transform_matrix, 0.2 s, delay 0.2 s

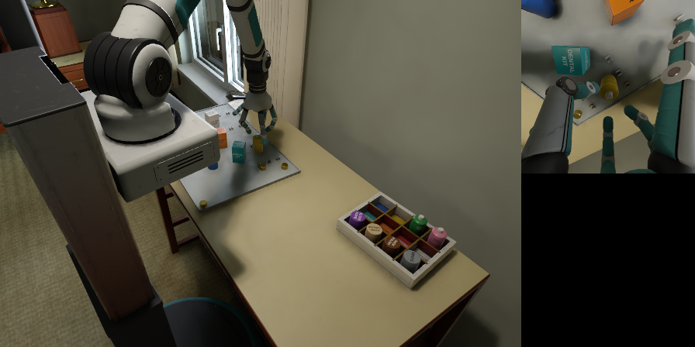R 544 258 112, 0 0 -100, 99 -15 0, 54, tips 0 -35 147, 113 -37 129, 21 29 146, -20 28 146, -112 -36 130. Base. Camera -123 -594 799, 48 60 -64, 78 -62 0
matrix: 0.152 0.988 0.000 0.544 0.988 -0.152 -0.002 0.258 -0.002 0.001 -1.000 0.112; gripper: 0.054; thumb: 0.000 -0.035 0.147; index: 0.113 -0.037 0.129; middle: 0.021 0.029 0.146; ring: -0.020 0.028 0.146; little: -0.112 -0.036 0.130
base: 0.000 0.000 0.000

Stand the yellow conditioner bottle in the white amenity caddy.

matrix: 0.152 0.988 0.000 0.545 0.988 -0.152 -0.002 0.258 -0.002 0.001 -1.000 0.096; gripper: 0.047; thumb: 0.000 -0.030 0.147; middle: 0.018 0.025 0.146; ring: -0.017 0.024 0.146; little: -0.113 -0.036 0.128
